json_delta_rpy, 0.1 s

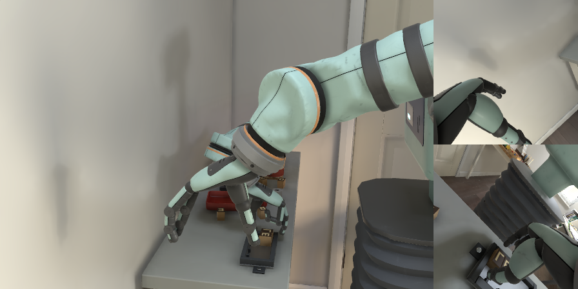R 369 16 33, 1 -1 -100, -100 -1 -1, 31, tips 13 10 105, 12 69 105, 6 37 57. L 401 450 233, 0 0 -100, -100 0 0, 81, tips 13 10 103, 18 -89 104, 3 -90 105. Base. Camera 291 988 513, 19 -94 -28, -98 -20 0

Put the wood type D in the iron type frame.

{"right": {"position": {"x": -0.1, "y": -5.2, "z": 8.4}, "rotation": {"roll": 0.0, "pitch": 0.0, "yaw": -1.5}, "grip": 0.43, "index": {"index_x": -0.1, "index_y": -1.2, "index_z": 0.2}, "middle": {"middle_x": 0.0, "middle_y": 0.0, "middle_z": 1.3}}}
